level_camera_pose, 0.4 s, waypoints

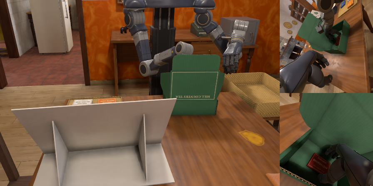R 230 493 987, 0 100 0, 1 0 -100, 66, tips 15 6 124, 21 87 125, 4 87 125, -12 88 122, -27 86 110. L 450 392 1094, 13 96 -24, 70 9 71, 30, tips 15 -24 124, 21 -69 125, 4 -70 125, -13 -70 121, -27 -72 109. Base. Camera 1304, 0 43 90, 100 0 0
R557623497500600500501500400066t500500500i500500500m500500500r500500500l500500500 L613598523513596476570509571030t500500500i500500500m500500500r500500500l500500500 B500500500

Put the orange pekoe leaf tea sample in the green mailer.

R552608507500600500501500400074t500496500i500504500m500504500r500504500l499506498 L612598523513596476570509571030
